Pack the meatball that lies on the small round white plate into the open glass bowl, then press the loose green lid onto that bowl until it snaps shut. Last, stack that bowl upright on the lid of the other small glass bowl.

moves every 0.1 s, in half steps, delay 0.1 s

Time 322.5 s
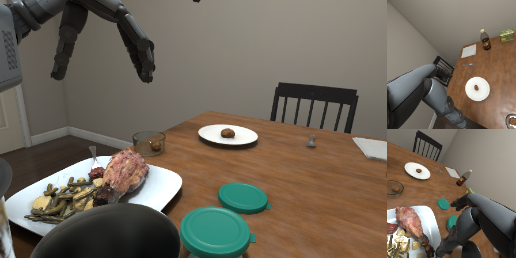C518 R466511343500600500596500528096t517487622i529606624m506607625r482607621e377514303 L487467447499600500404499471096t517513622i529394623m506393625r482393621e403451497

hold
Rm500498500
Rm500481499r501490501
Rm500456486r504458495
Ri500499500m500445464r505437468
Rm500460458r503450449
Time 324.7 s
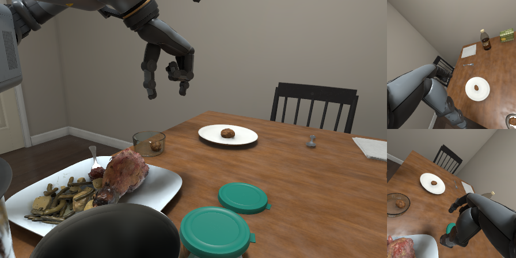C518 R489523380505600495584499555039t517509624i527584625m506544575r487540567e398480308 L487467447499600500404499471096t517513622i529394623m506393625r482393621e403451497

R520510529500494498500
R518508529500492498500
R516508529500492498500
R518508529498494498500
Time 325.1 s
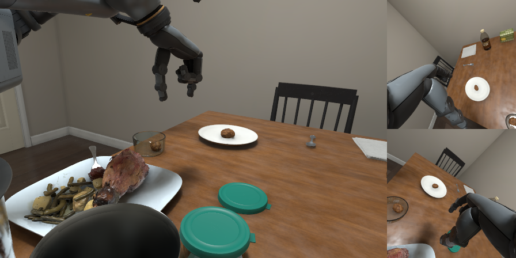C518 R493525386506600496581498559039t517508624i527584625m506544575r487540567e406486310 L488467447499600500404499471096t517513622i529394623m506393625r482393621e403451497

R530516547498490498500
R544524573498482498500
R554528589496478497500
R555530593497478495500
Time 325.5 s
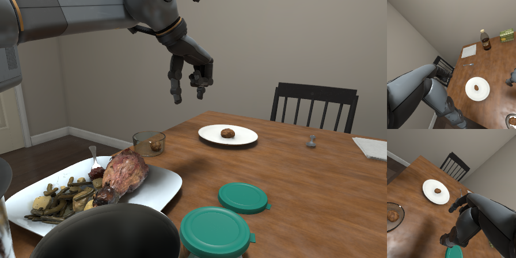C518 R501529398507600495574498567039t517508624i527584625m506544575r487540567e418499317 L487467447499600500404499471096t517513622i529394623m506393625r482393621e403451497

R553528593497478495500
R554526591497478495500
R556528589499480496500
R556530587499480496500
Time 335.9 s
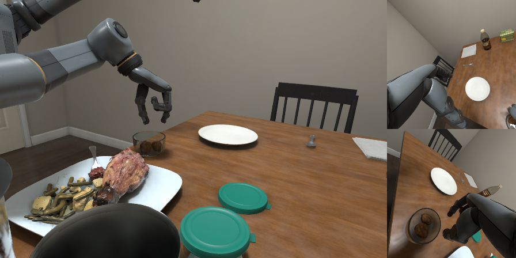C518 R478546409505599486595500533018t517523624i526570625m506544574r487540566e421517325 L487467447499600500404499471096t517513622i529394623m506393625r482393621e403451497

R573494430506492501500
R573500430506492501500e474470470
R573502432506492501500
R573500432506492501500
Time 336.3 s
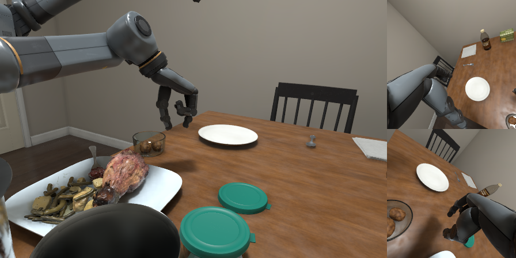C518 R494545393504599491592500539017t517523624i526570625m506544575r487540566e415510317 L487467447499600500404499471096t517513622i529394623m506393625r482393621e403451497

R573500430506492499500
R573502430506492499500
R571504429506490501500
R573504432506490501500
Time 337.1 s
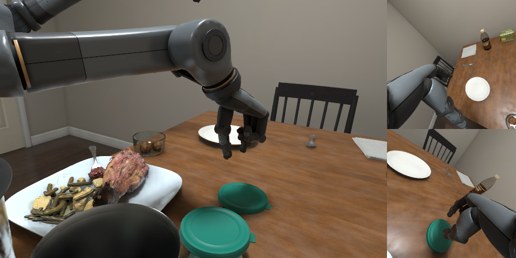C518 R524550364502600501586498551017t517523624i526570625m506544575r487540566e419510320 L487467447499600500404499471096t517513622i529394623m506393625r482393621e403451497

R512540490
R501524496500500500500
R498508500
hold
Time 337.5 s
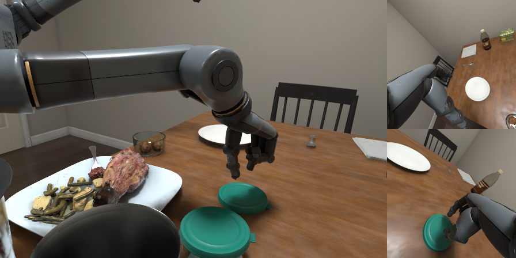C518 R527557362502600502585497552017t517523624i526570625m506544575r487540566e420514322 L487467447499600500404499471096t517513622i529394623m506393625r482393621e403451497

hold
Rt500498500i500504500m500500501
Rt499484501i502519499m500504511r500500506
Rt499464498i503535495m500527534r500510529
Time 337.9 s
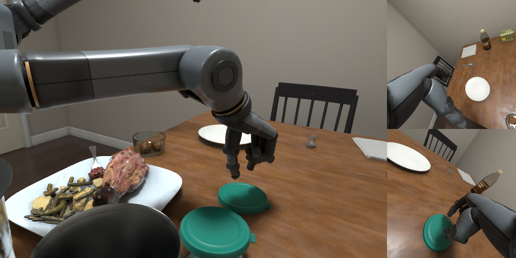C518 R527557362502600502585497552020t517522624i526572625m506544576r487540567e420514322 L488467447499600500404499471096t517513622i529394623m506393625r482393621e403451497

Rt500450488i505548486m500565537r497548547
Rt501457481i504541482m500578518r494575534
Rm500556499r494572508
Rm500526493r496542492
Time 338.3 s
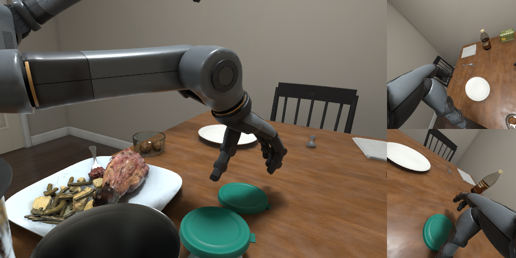C518 R527557362502600502585497552096t517469612i531625610m506614614r483598616e420514322 L487467447499600500404499471096t517513622i529394623m506393625r482393621e403451497

Rm500510495r498518492
Rr499510494
R500508500t500505505i499494505m500495505r500498504
R502524500t500509508i499489509m500489509r501491509
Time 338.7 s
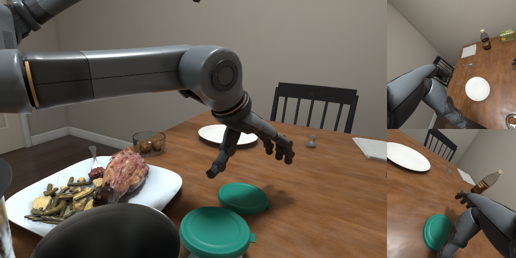C518 R527557362502600502585497552096t517464607i532630606m506630608r480628605e420514322 L487467447499600500404499471096t517513622i529394623m506393625r482393621e403451497

R502540500t500511508i499489509m500488509r501489509
R500546500t500512507i499489509m500489508r501492506
R500542500t500503502i500500499m500501499r500497502
R500534498i500500499m500501499r500497502
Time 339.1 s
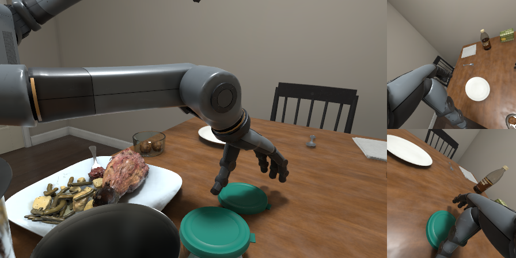C518 R527566362502600502585497552096t517477617i530617618m506616619r481617616e420517323 L488467447499600500404499471096t517513622i529394623m506393625r482393621e403451497

R500522500t500497498i500496502m500497502r500496502
Rt500499499i500497502m500496503
Rt500503501i500496503m500496503
Rt500501501i500501500m500501500
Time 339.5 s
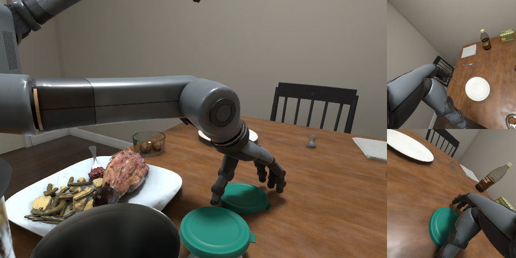C518 R527570362502600502585497552096t517476616i530615618m506615620r481613618e420519324 L488467447499600500404499471096t517513622i529394623m506393625r482393621e403451497

Rt500504502i500499501m500499500
Rt500501500i500498501m500498501
Rt500502500m500498501
Rt500502501i500498501
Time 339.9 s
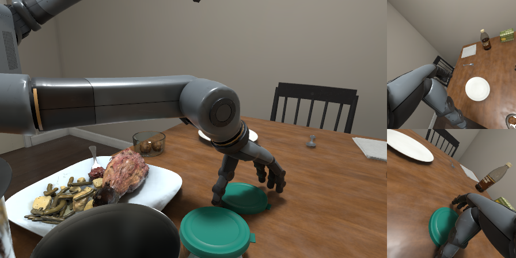C518 R527570362502600502585497552096t517479618i530613619m506613621r481613618e420519324 L487467447499600500404499471096t517513622i529394623m506393625r482393621e403451497

Rt500503501i500497502m500499501
R500504500t499500500i500501500m500501500
R500508500t499500500i500501500m500501500
R498512500i500500499m500500499
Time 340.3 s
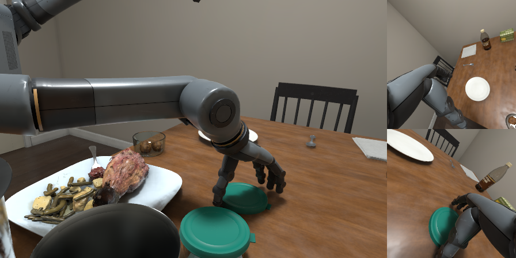C518 R527570362502600502585497552096t517481618i530612620m506613621r481613618e420519324 L487467447499600500404499471096t517513622i529394623m506393625r482393621e403451497

R500512500
R500510500
R500510500
R500500500t501501500
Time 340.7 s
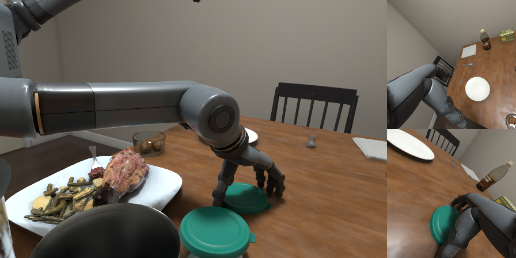C518 R527572361502600502585497552096t517480618i530611620m506613621r481613618e420520325 L487467447499600500404499471096t517513622i529394623m506393625r482393621e403451497

hold
Rm500500501
hold
hold
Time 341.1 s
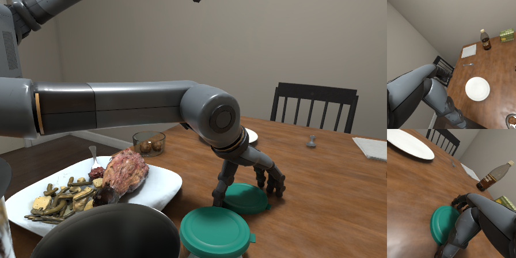C518 R527572361502600502585497552096t517481618i530612620m506613621r481613618e420520325 L488467447499600500404499471096t517513622i529394623m506393625r482393621e403451497

hold
R500498502i500502499
R500496502m500499500
Rt500502501i500501500
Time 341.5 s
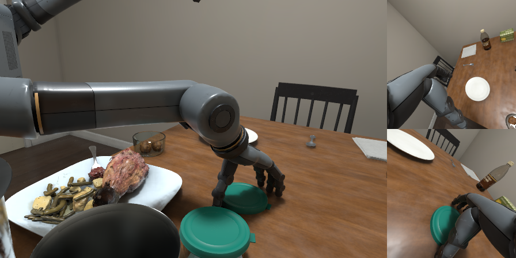C518 R527572362502600502585497552096t517481618i530613619m506613621r481613618e420520324 L487467447499600500404499471096t517513622i529394623m506393625r482393621e403451497

Rm500499500
hold
Rt500499500i500499501m500501500
Rt500501501i500498502m500498502r500498502
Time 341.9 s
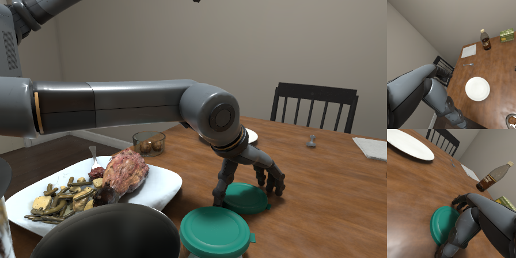C518 R527572362502600502585497552096t517483619i530613619m506612621r481613618e420520324 L487467447499600500404499471096t517513622i529394623m506393625r482393621e403451497

Rt500503502i499495503m500496502r500495503
Rt500504503i499492504m500495503r501495503
Rt500504502i499492503m500495501r501494502
Rt499506502m500495501r501494501
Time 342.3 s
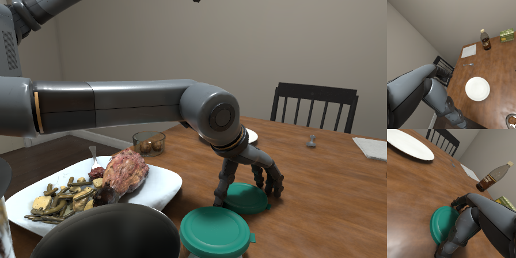C518 R527571362502600502585497552096t517484621i529607623m506609624r482608621e420520324 L487467447499600500404499471096t517513622i529394623m506393625r482393621e403451497

Rt499507502i500497501m500495500r500495500
Rt500505502i500495501m500495501r500496500
Rt500503501i499493500m500494500r500496500
Rt500498499i500499500m500494500r500495500
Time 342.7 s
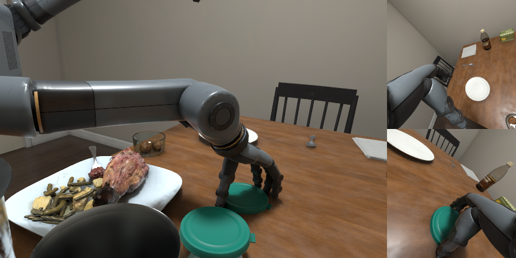C518 R527571362502600502585497552096t517488622i529601625m506603624r483602621e420519324 L487467447499600500404499471096t517513622i529394623m506393625r482393621e403451497

Rm500495500
Rt500501501i500497501m500499501r501494500
Rt500506502i499493501m500499501
Rt500508503m500498501
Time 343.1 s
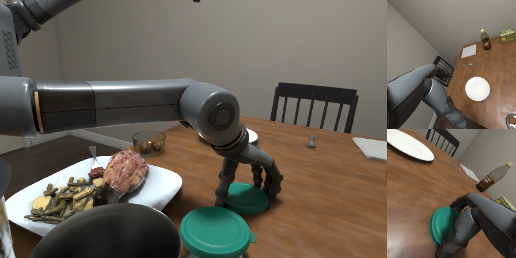C518 R527571362503600502585497552096t516486621i528599625m506601624r483595621e420519324 L487467447499600500404499471096t517513622i529394623m506393625r482393621e403451497

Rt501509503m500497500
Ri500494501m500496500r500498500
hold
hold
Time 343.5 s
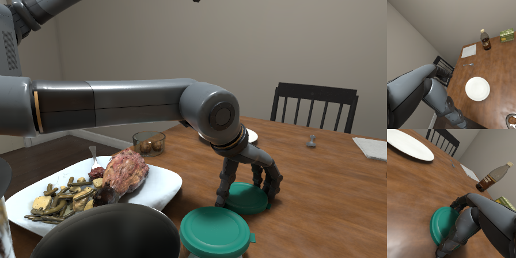C518 R527571362502600502585497552096t517487622i528599625m506600624r483592621e420519324 L487467447499600500404499471096t517513622i529394623m506393625r482393621e403451497

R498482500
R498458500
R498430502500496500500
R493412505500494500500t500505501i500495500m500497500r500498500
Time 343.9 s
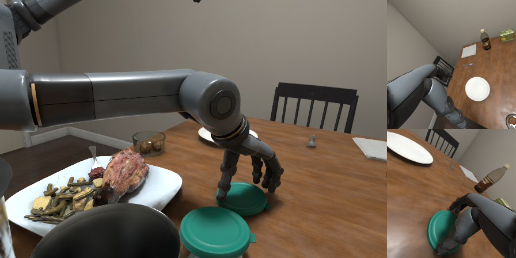C518 R527565362502600502585497552086t517493624i528594625m506597625r483592621e420518323 L488467447499600500404499471096t517513622i529394623m506393625r482393621e403451497

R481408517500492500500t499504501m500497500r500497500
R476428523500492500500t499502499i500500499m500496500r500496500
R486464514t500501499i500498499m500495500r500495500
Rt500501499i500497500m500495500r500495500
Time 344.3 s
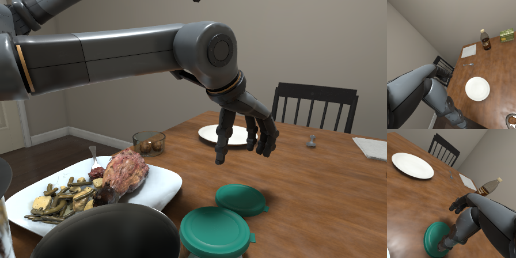C518 R523548365503600502582497557078t517498624i528591625m506594625r484588621e419511321 L487467447499600500404499471096t517513622i529394623m506393625r482393621e403451497

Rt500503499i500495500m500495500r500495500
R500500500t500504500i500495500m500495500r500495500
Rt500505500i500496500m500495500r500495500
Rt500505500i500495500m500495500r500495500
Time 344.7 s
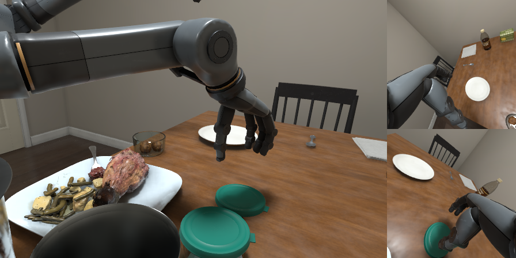C518 R523548365502600502582497557068t517501624i527585625m506587625r484582621e419511320 L488467447499600500404499471096t517513622i529394623m506393625r482393621e403451497

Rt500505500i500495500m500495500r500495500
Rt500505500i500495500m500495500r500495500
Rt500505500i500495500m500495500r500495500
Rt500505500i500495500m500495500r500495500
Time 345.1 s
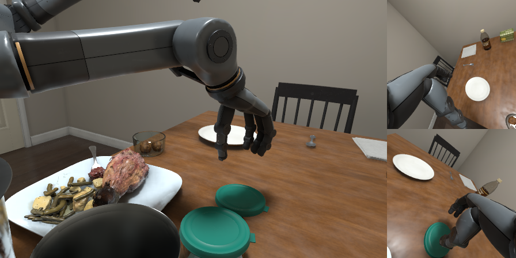C518 R523548365502600502582497557056t517507624i526579625m506581625r485576621e419511320 L488467447499600500404499471096t517513622i529394623m506393625r482393621e403451497

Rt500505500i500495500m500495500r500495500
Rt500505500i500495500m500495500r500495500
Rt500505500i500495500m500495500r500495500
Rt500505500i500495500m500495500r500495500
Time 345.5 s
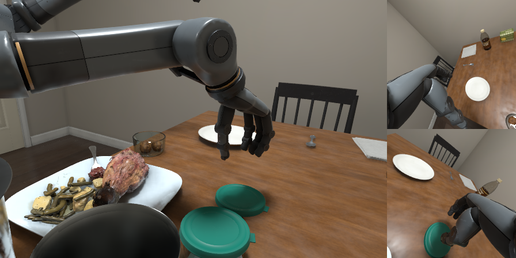C518 R523548365502600502582497557044t517513624i526573625m506575625r485569621e419511320 L487467447499600500404499471096t517513622i529394623m506393625r482393621e403451497

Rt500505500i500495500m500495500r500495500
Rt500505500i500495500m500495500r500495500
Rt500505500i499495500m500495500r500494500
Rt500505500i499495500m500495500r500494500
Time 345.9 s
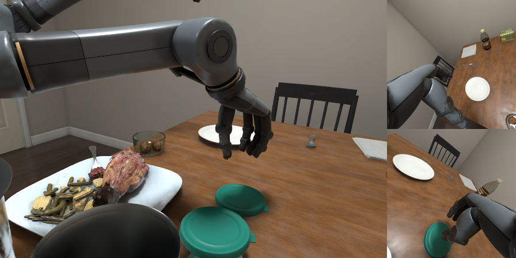C518 R523548365502600502582497557032t517519624i525566625m506568625r486563621e419511320 L487467447499600500404499471096t517513622i529394623m506393625r482393621e403451497

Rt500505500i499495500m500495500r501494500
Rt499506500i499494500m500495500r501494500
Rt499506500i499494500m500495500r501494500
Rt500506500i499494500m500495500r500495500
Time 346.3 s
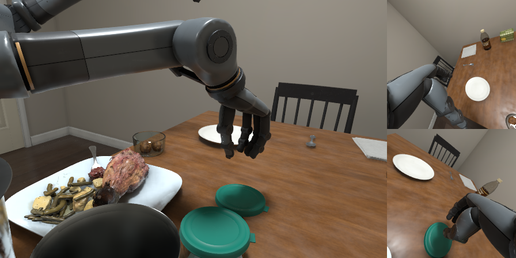C518 R523548365502600502582497557019t517525624i525560625m506562625r487555621e419511320 L487467447499600500404499471096t517513622i529394623m506393625r482393621e403451497

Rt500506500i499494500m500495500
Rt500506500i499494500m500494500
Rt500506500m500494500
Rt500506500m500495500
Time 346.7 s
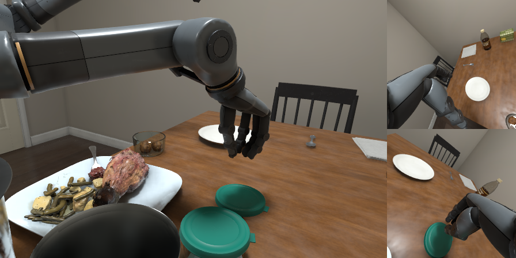C518 R523548365502600502582497557005t517533624i524553626m506555625r487551621e419511320 L487467447499600500404499471096t517513622i529394623m506393625r482393621e403451497

R500502500t500501500i501510501m500505500r499508500
R503512496500502500500t500493500i501515501m500512500r499515500
R503524492t500487500i502517500m500517500r498518500
R505528491500504500500t500483500i502517499m500517500r498518500
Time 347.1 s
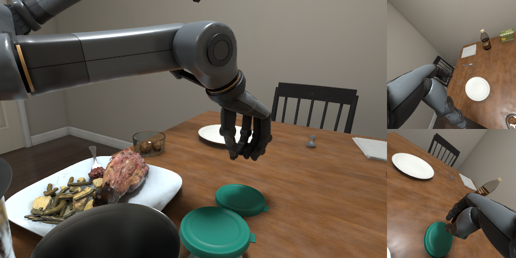C518 R524550365502600502583497556013t517532624i525562626m506561625r486562621e419511321 L487467447499600500404499471096t517513622i529394623m506393625r482393621e403451497

R505528491t500482500i502517499m500518500r498517500
R503528490500504500500t500482500i502518499m500518500r498517500
R503528490t500482500i502517500m500518500r498517500
R505526493500502500500t500482500i502517500m500518500r498517500
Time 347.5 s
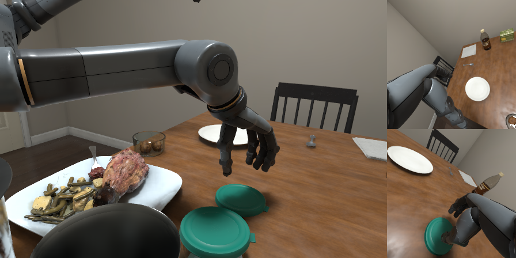C518 R525556362502600502584497554057t517510624i527584625m506584625r484584622e419514321 L487467447499600500404499471096t517513622i529394623m506393625r482393621e403451497

R505526493500504498500t500482498i502516499m500517499r499514499
R503528492t500483496i502516496m500517498r499514498
R501530494t500485495i501514495m500515496r499515496
R503528496
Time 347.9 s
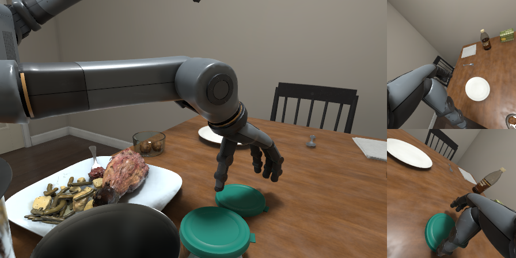C518 R526562361503600502585496552096t517488622i529606623m506606624r482604620e419516322 L487467447499600500404499471096t517513622i529394623m506393625r482393621e403451497

R502528498
R500528498
R500526500
R500514500
